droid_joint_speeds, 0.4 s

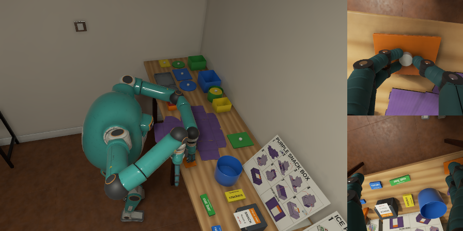R joints 108 109 -68 120 120 -106 -50, 300 -378 302, 0 0 -100, 0 100 0, 126, tips 0 -75 146, 12 74 147, -12 74 147. L joints 93 11 -74 75 81 -87 7, 416 -121 26, 0 0 -100, -26 97 0, 15, tips 0 20 146, 12 -11 147, -12 -13 147. Torso joints 477. Base. Camera 202 -993 1241, 8 72 -69, 100 -6 5

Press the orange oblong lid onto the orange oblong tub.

[0.00, 0.00, 0.00, 0.00, 0.00, 0.00, 0.00, 0.00, 0.000, 0.000, 0.000, 0.000, 0.000, 0.000, 0.000, 0.000, 0.000, 0.01, 0.01, 0.01, 0.01, 0.01, -0.01, 0.00, 1.00, 0.000, -0.065, -0.033, 0.000, 0.039, -0.025, 0.000, 0.053, -0.026, 0.000, 0.000, 0.000, 0.000]
